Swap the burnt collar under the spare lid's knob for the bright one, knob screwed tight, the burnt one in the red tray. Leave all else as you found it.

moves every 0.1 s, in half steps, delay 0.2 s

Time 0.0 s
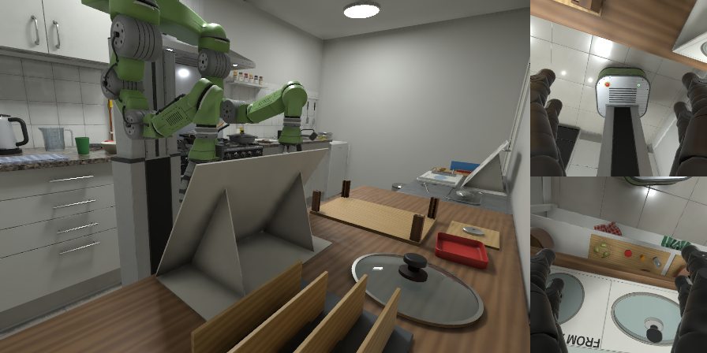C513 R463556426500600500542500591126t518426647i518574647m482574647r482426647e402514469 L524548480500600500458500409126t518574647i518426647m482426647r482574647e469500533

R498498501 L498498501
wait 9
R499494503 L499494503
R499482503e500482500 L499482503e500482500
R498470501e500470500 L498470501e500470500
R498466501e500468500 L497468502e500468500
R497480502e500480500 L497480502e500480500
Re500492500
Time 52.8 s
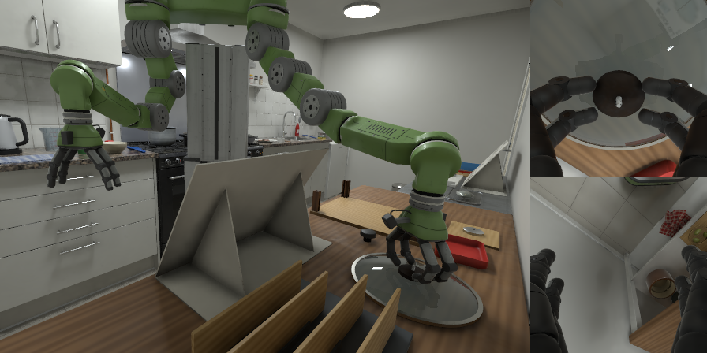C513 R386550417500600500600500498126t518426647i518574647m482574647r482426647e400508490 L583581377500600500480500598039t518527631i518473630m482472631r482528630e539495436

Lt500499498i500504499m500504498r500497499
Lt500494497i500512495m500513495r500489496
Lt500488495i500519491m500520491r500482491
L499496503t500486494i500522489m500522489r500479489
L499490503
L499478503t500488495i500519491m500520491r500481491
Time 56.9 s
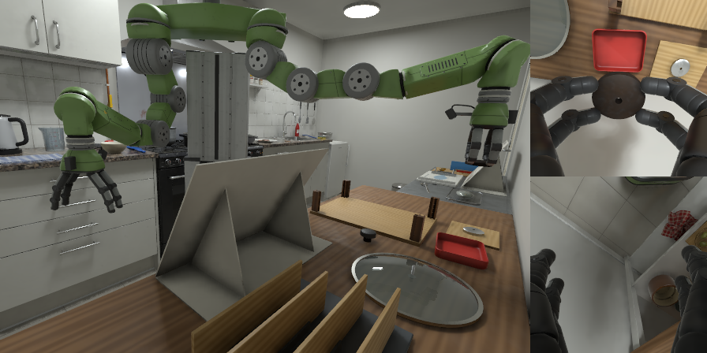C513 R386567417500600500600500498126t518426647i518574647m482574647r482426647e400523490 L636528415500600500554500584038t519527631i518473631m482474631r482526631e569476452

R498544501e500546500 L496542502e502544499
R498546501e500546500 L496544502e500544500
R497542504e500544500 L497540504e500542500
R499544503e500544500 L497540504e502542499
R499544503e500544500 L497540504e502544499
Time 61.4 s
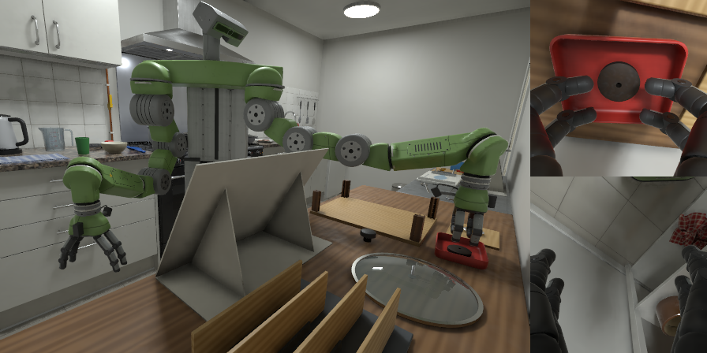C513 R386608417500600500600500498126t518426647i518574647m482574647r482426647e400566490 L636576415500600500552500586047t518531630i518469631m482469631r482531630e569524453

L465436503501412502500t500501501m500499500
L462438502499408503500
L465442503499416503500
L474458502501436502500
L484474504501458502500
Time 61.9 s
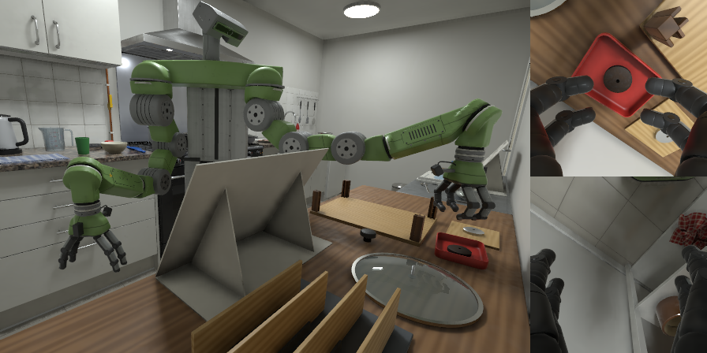C513 R386608417500600500600500498126t518426647i518574647m482574647r482426647e400566490 L629560416501600499488501599048t518532631i518469631m482468631r482531630e566523453

L490488503501480502500
hold
hold
hold
hold
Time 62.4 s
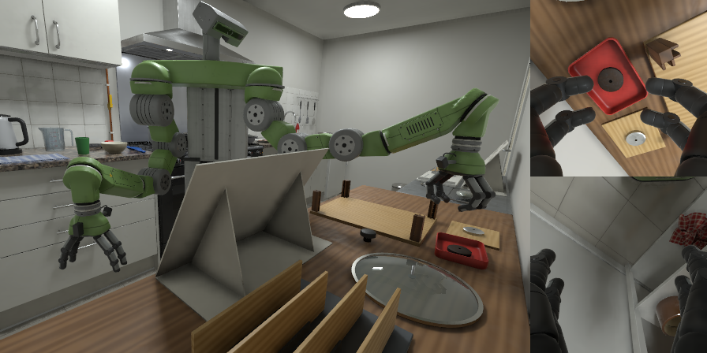C513 R386608417500600500600500498126t518426647i518574647m482574647r482426647e400566490 L626555416500600500462500593048t518532631i518469631m482468631r482531630e564520453

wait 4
B499500499
B495501497
B489503493
B481504489
B474506485
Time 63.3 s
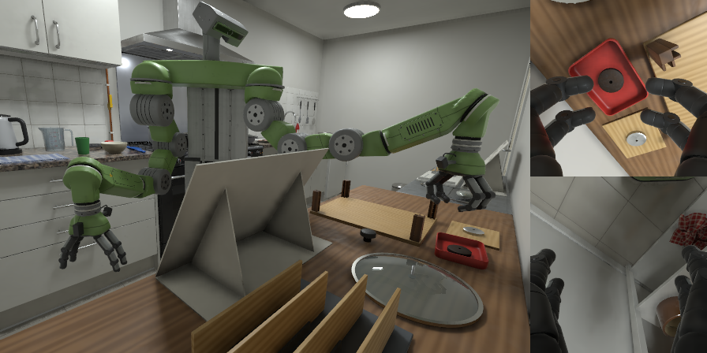C513 R385608418500600501600500498126t518426647i518574647m482574647r482426647e400566490 L626556415500600500463500593048t518532631i518469631m482468631r482531630e564520453

B467507481
B462509477
B456511474
B450513471
B445513467
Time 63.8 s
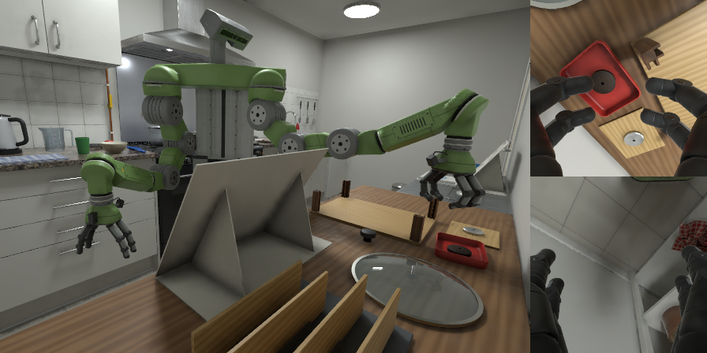C513 R383608439500600500600500491126t518426647i518574647m482574647r482426647e402566508 L623555420500600500469500595048t518532631i518469631m482468631r482531630e564520461

B441514464
B436516462
B433517461
B431518459
B429518457
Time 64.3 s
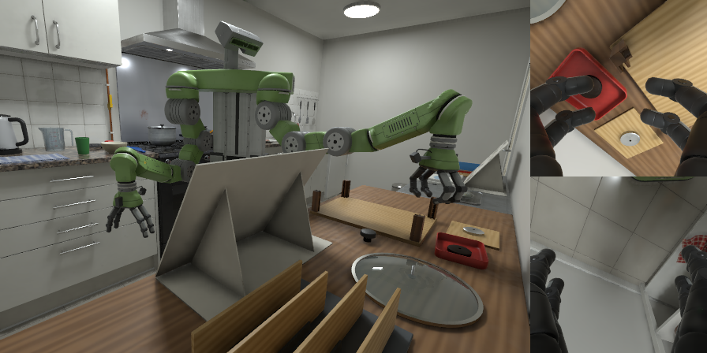C513 R384608477500600500598500479126t518426647i518574647m482574647r482426647e410566542 L619555429500600500481500598048t518532631i518469631m482468631r482531630e566520476

B426519456
B426519456
B426519456
B427519456
B428518457
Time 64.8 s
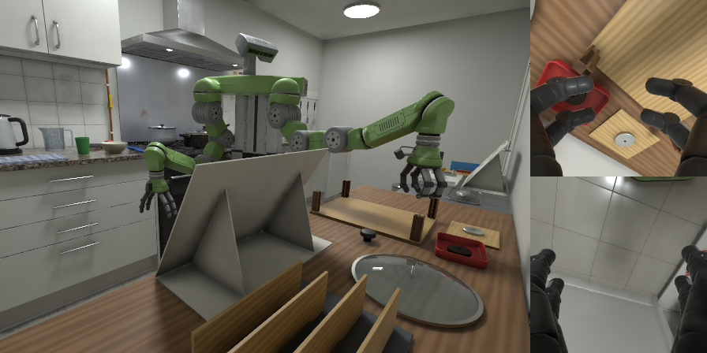C513 R391608525500600500593500464126t518426647i518574647m482574647r482426647e427566584 L616555441500600500497500600048t518532631i518469631m482468631r482531630e570520495

B430518458
R499500502 B432517460
B436517462
B439515464
B444514466
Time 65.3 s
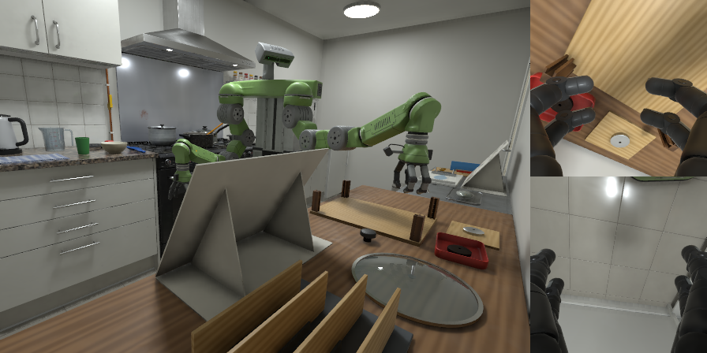C513 R405608570500600500587500450126t518426647i518574647m482574647r482426647e450566623 L615555452500600500512500599048t518532631i518469631m482468631r482531630e577520513

B448512469
B454511472
B460510476
B466508480
B472506484
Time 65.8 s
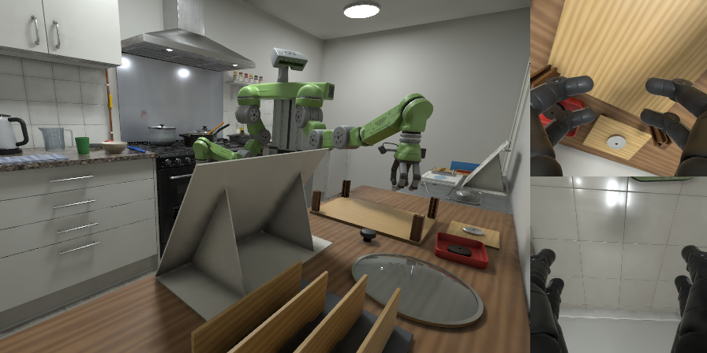C513 R419608602500600500581500441126t518426647i518574647m482574647r482426647e471566650 L615555461500600500523500597048t518532631i518469631m482468631r482531630e585520526

B479505488
B486504491
B493502496
B496506499
B493517500
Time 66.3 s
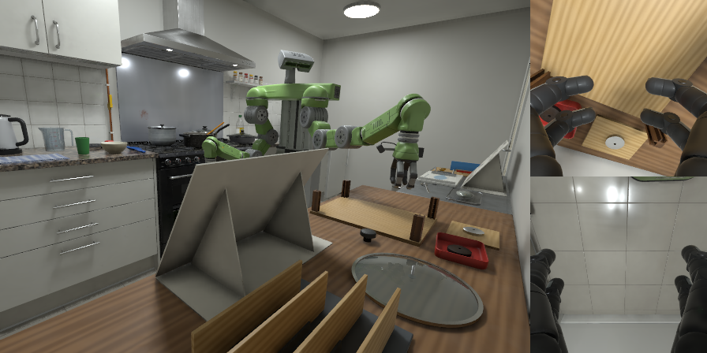C513 R427608614500600500578500437126t518426647i518574647m482574647r482426647e482566662 L615555465500600500528500596048t518532631i518469631m482468631r482531630e589520532

B488530500
B485536500
B486533500
B490521500
hold
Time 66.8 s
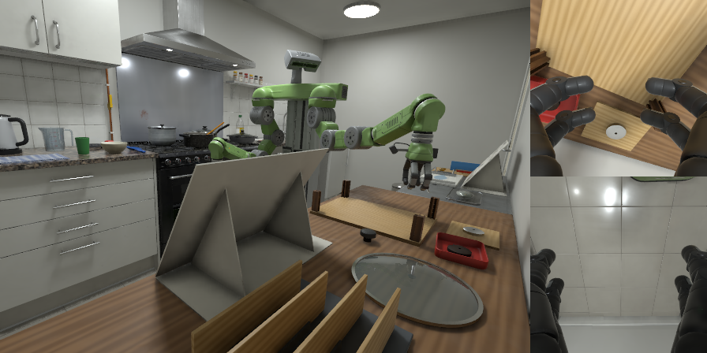C513 R439608611500600500578500437126t518426647i518574647m482574647r482426647e493566660 L628555461500600500528500596048t518532631i518469631m482468631r482531630e600520529

B500501500
hold
B500501500
B498503500
B497506501
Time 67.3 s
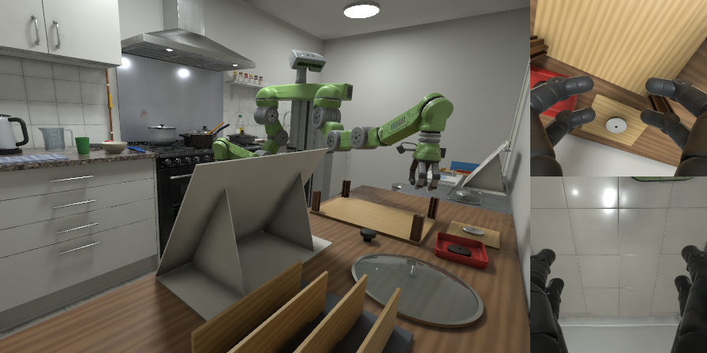C513 R442609610501600500577499437126t518426647i518574647m482574647r482426647e499566658 L630554460501600500528500596048t518532631i518469631m482468631r482531630e605520527

B497506500
B498506500
B498507500
B497508500
B496508500
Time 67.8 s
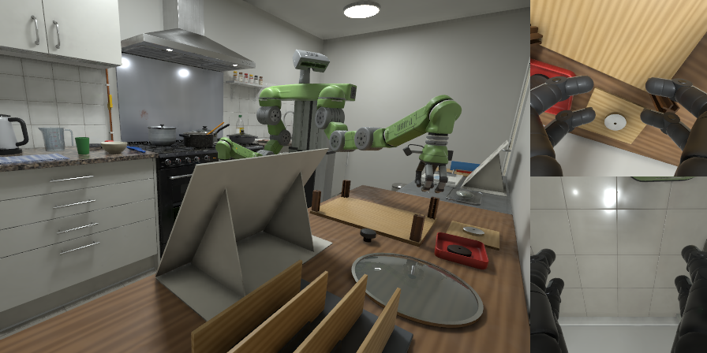C513 R446608609500600500578500437126t518426647i518574647m482574647r482426647e502566657 L635555459500600500528500596048t518532631i518469631m482468631r482531630e608520526

B496508500
B496509500
B496510500
B496510500
B496510500
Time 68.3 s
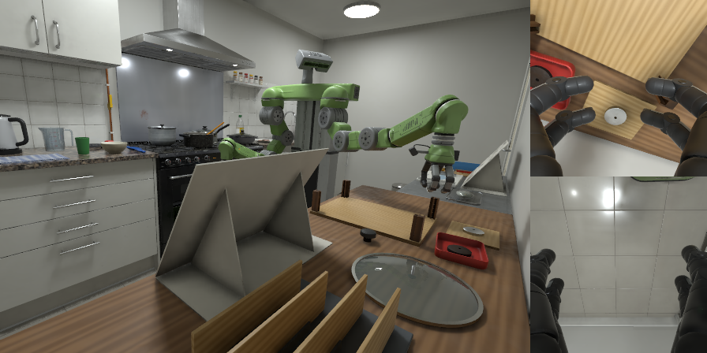C513 R451608607500600500578500437126t518426647i518574647m482574647r482426647e506566656 L639555458500600500528500596048t518532631i518469631m482468631r482531630e613520525

B496510500
B496510500
B496510500
B495510500
B495511500
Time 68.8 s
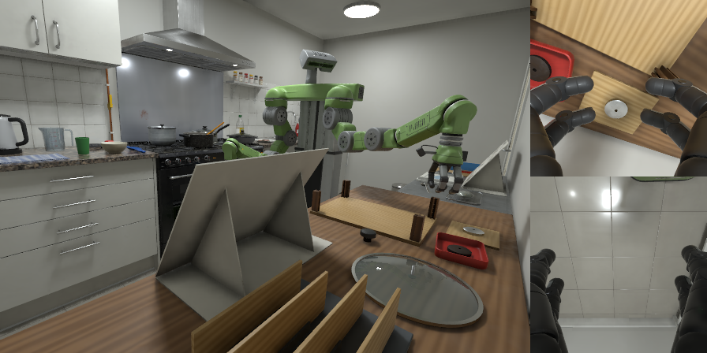C513 R456608606500600500578500437126t518426647i518574647m482574647r482426647e511566654 L645555456500600500528500596048t518532631i518469631m482468631r482531630e618520523

B496510500
B496510500
B496509500
B496509500
B497509500
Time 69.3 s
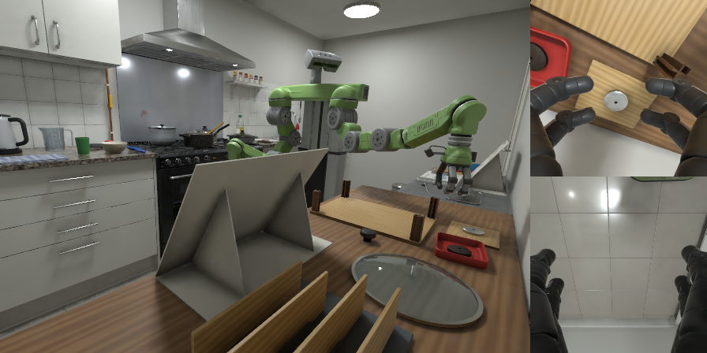C513 R462608604500600500578500437126t518426647i518574647m482574647r482426647e517566653 L650556454500600500528500596048t518532631i518469631m482468631r482531630e623520522

B497508500
B497507500
B497506500
B497506500
B498505500
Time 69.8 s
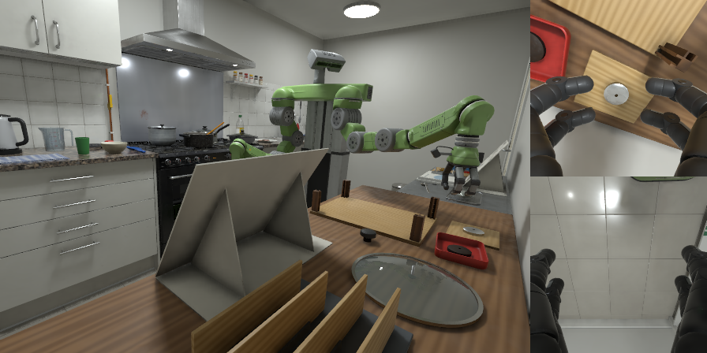C513 R466608603500600500578500437126t518426647i518574647m482574647r482426647e522566651 L655555453500600500528500596048t518532631i518469631m482468631r482531630e629520520

B498505500
B499504500
B499503500
hold
hold
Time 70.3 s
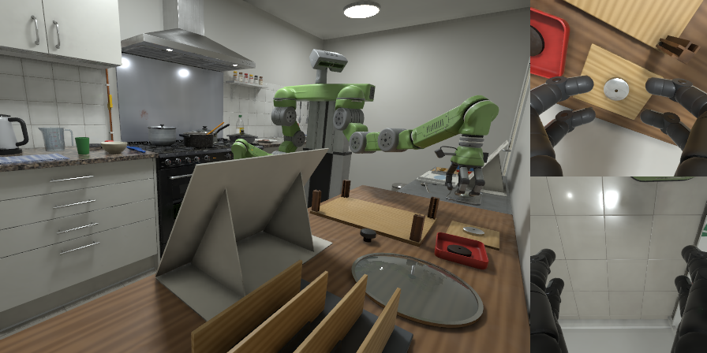C513 R468608602500600500578500437126t518426647i518574647m482574647r482426647e524566651 L657556452500600500528500596048t518532631i518469631m482468631r482531630e631520520

hold
hold
hold
hold
hold
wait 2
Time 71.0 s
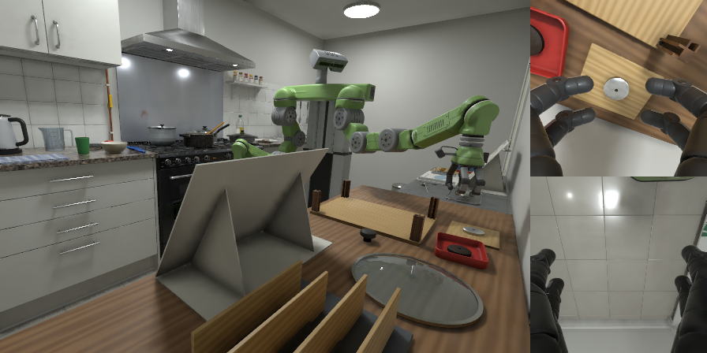C513 R469608602500600500578500437126t518426647i518574647m482574647r482426647e524566651 L657555452500600500528500596048t518532631i518469631m482468631r482531630e631520520

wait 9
L509504500500504500500
L521510496500508500500
L540520489500514500500e522494490
L553532484498518499500
L551540483498518499500
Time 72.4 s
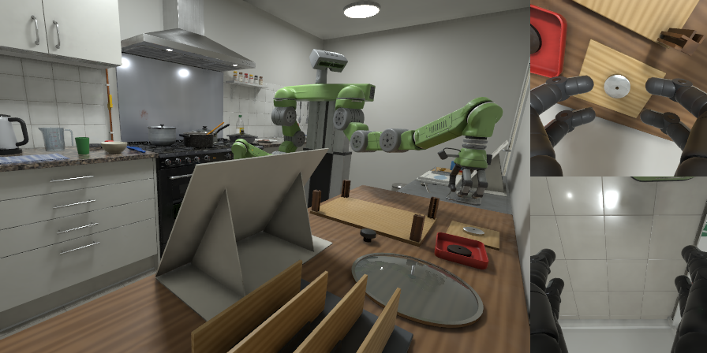C513 R468608602500600500578500437126t518426647i518574647m482574647r482426647e524566651 L660557451500600500532500595048t518532631i518469631m482468631r482531630e632521519

L540546489498514499500
L522550495498508499500
L507550499
L501538503
L498524504
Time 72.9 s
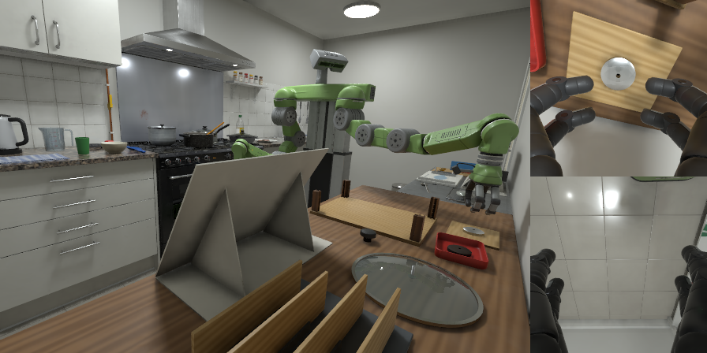C513 R469608602500600500578500437126t518426647i518574647m482574647r482426647e524566650 L670569448500600501543500590048t518532631i518469631m482468631r482531630e638520516

L500512504
L501502503
hold
hold
L498506504
L499518502
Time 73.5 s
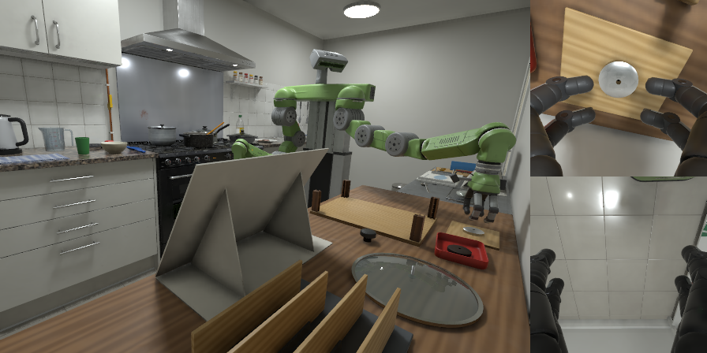C513 R468608602500600500578500437126t518426647i518574647m482574647r482426647e524566651 L670574448500600500543500590048t518532631i518469631m482468631r482531630e638524517

L499532502
L501538503
L500538504
L500532504t500498500i500503500m500503500r500497500
L499520502t500492500i500505500m500508500r500495500
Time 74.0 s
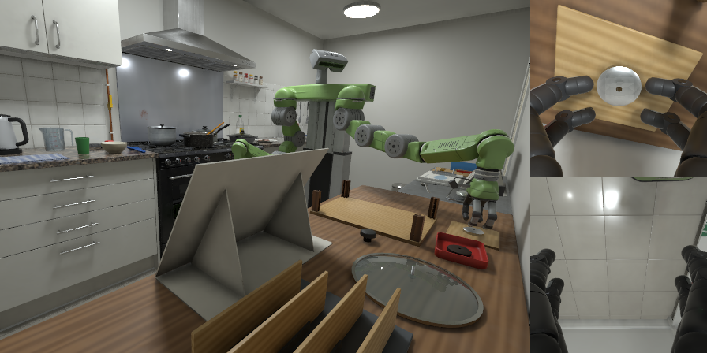C513 R468608602500600500578500437126t518426647i518574647m482574647r482426647e524566650 L670580448500600500543500590048t518532631i518469631m482468631r482531630e638526517

L498512504t500490500i500505500m500505500
Lt500495500i500505500m500505500r500495500
L498500504t500502499i500505499m500501499r500495500
Lt500501499i500502499m500502499r500499500
Lt500495497i500509496m500509496r500492497
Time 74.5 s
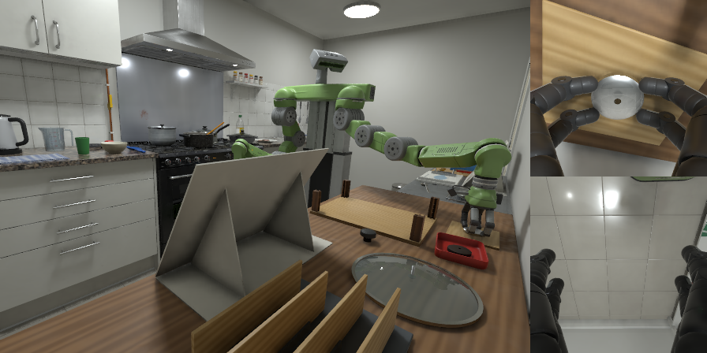C513 R468608602500600500578500437126t518426647i518574647m482574647r482426647e524566650 L670585448500600500543500590037t518526632i518473631m482472631r482526630e637528518

Lt500489495i500517492m500517492r500484492
Lt500486494i500522489m500522489r500478489
R499494502e500494500 L500494504e500494500
R499486502e500486500 L498484504e500484500
R499474502e500474500 L499472502e500472500
R501464503e500464500 L499462502e501462498
R500456504e500458500 L500452504e501456498
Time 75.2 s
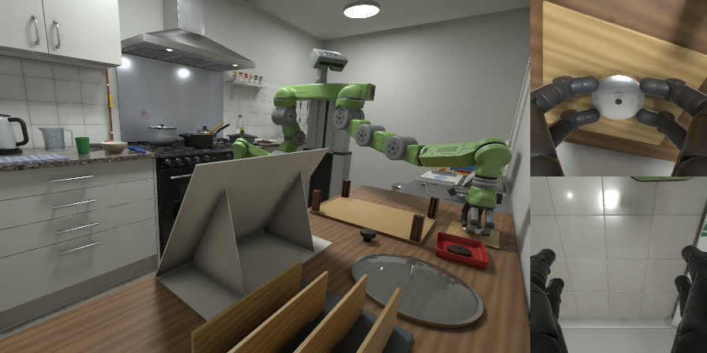C513 R468607602500600500578500437126t518426647i518574647m482574647r482426647e524565650 L670585448500600500543500590037t518527631i518474631m482473630r482527631e637527518

R500448504e498452499 L500444504e500452500
R499444502e498448499 L500440504e501450498
R499448502e498450499 L498446504e501450498
R501452503e498452499 L498450504e501450498
R499454502e500454500 L498452504e500450500
